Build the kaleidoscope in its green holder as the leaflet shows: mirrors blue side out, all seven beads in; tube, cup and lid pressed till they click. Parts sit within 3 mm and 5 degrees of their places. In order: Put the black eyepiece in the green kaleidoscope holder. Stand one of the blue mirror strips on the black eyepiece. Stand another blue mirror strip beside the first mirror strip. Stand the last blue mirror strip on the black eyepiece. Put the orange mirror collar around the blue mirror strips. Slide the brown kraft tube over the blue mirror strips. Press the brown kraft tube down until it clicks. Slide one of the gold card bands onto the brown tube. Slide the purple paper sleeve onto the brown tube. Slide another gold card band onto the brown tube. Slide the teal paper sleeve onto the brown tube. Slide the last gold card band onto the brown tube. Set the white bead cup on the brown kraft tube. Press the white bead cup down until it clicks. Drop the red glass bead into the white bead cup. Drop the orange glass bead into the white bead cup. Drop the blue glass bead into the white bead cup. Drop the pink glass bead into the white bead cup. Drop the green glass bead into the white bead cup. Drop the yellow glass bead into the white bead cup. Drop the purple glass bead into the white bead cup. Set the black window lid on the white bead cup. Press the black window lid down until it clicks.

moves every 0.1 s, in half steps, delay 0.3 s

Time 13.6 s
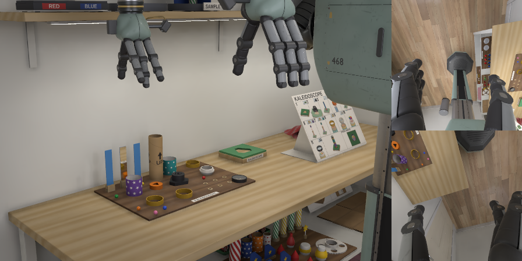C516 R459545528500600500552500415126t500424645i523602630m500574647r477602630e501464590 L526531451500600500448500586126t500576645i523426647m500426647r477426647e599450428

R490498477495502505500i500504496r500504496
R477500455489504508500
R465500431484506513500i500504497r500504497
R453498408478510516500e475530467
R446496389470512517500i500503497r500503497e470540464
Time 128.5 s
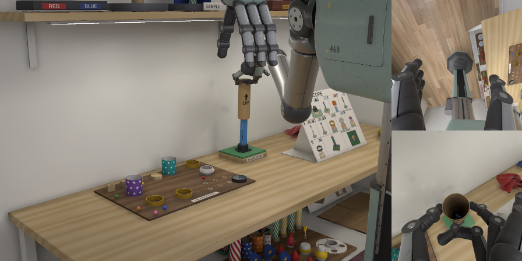C516 R544582746482566573597498526046t500466644i523604628m500530647r477478598e576585631 L517525468500600500459500591126t500576645i523426647m500426647r477426647e586444436

R502570499e541508482
R502572499e539506485
R502570499501498502500e533504484
R502560499e523502487
R503552497500500500500
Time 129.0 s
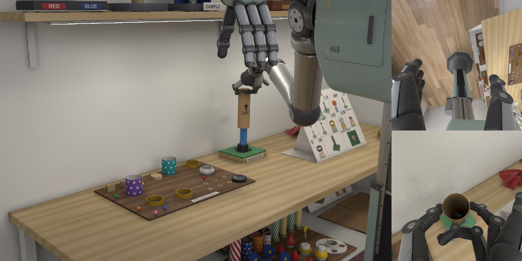C516 R544595747482567572597498526046t500466644i523604628m500530647r477478598e584587627 L517525469500600500459500591126t500576645i523426647m500426647r477426647e586444436

R503528497
hold
R502498499
hold
hold
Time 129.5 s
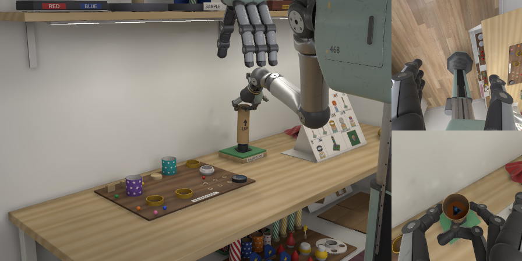C516 R545610747482567572596498526046t500466644i523604628m500530647r477478598e590588624 L517525469500600500459500591126t500576645i523426647m500426647r477426647e586444436

hold
hold
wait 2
R496498495501500498500
R489500491500500494500
R489502491500500494500
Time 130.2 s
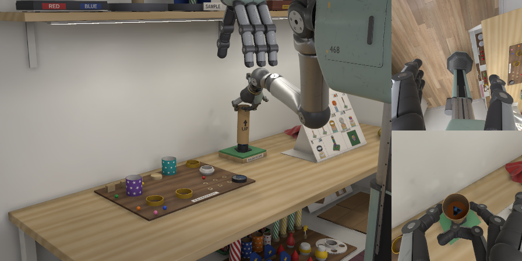C516 R545610747482566572596498526046t500466644i523604628m500530647r477478598e590588624 L517525469500600500459500591126t500576645i523426647m500426647r477426647e586444436

R492504494501500496500
R499506498
R504506499
hold
hold
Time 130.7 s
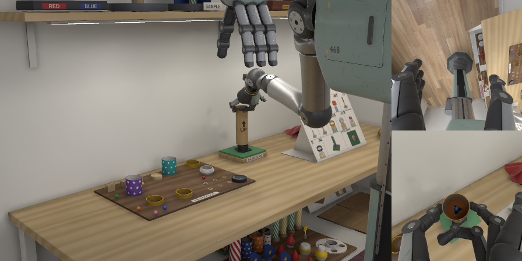C516 R542611745485567573596494526046t500466644i523604628m500530647r477478598e591587624 L517525469500600500459500591126t500576645i523426647m500426647r477426647e586444436

R502500499
hold
hold
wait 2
R504498499
R505498503
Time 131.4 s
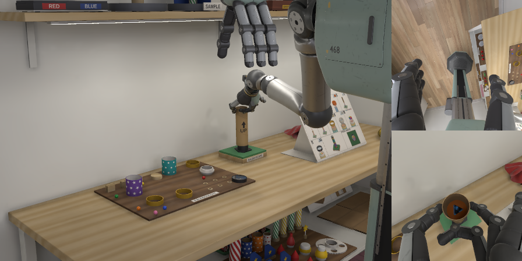C516 R542612745485567573596493526046t500466644i523604628m500530647r477478598e591587624 L517525468500600500459500591126t500576645i523426647m500426647r477426647e586444436

R507498504
R510498499
R510498493
R508498498
R506500507
R507500504
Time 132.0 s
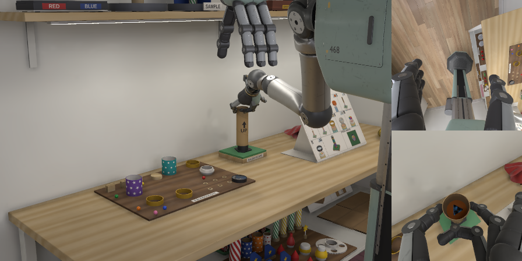C516 R543612745485567573596494526046t500466644i523604628m500530647r477478598e591587624 L517525469500600500459500591126t500576645i523426647m500426647r477426647e586444437

R508498498
R508498498501500502500
R508496500501500504500
R509498502499500504500
R507500502499500504500
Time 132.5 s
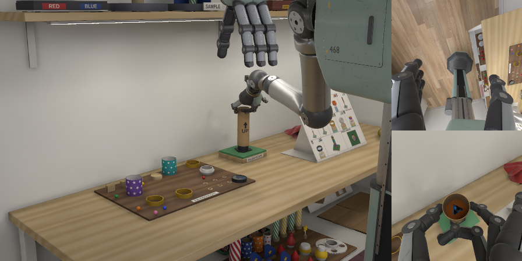C516 R544612746484567573596494526046t500466644i523604628m500530647r477478598e591587624 L517525469500600500459500591126t500576645i523426647m500426647r477426647e586444436

R504500501499500504500
R502500499
R499500498
R499500496
R501500498
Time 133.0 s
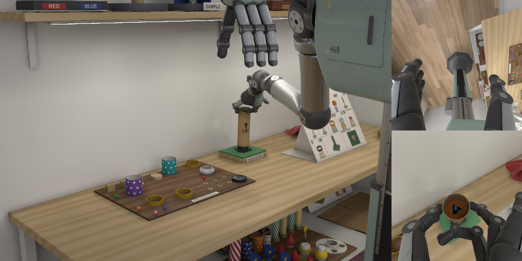C516 R545613746482567572596498526046t500466644i523604628m500530647r477478598e590588623 L517525469500600500459500591126t500576645i523426647m500426647r477426647e586444436

hold
hold
hold
R502506499501500502500
R501514498e506498500
R501518498
